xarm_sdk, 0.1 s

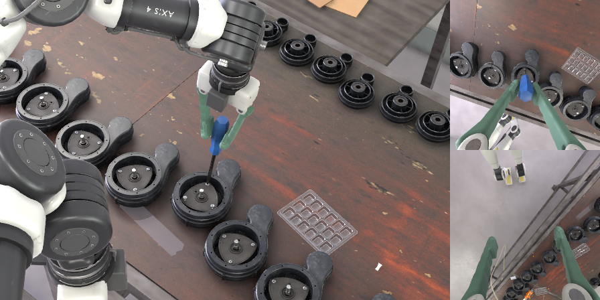R 424 85 406, 0 0 -100, 0 100 0, 124. L 630 564 196, -10 6 -99, 80 -59 -11, 23. Camera 503 -343 1241, 10 64 -77, 99 -12 3
right.set_servo_cartesian([423.9, 85.2, 405.7, 179.9, 0.2, 179.9])
right.set_gripper_position(850)
left.set_servo_cartesian([629.9, 563.9, 196.5, -173.5, 0.6, 53.4])
left.set_gripper_position(159)

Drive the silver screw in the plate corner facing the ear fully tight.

right.set_servo_cartesian([424.5, 85.9, 405.3, 179.9, 0.1, 179.9])
left.set_servo_cartesian([629.3, 565.8, 191.5, -174.2, 3.2, 30.1])
left.set_gripper_position(0)
